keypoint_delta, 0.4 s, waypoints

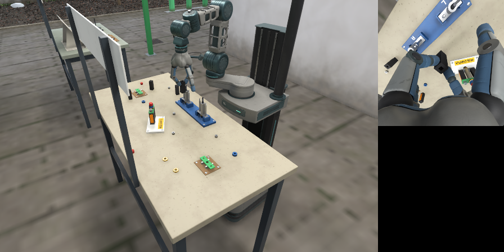R -47 531 1139, 0 100 -1, -83 -1 -56, 16, tips 0 -17 156, 97 0 156, 0 18 156, -97 0 156. Base. Camera 732, -1 58 81, 100 2 0

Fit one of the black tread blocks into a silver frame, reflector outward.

R502496615488500493512500512t500510495i500500500m500484491r500500500
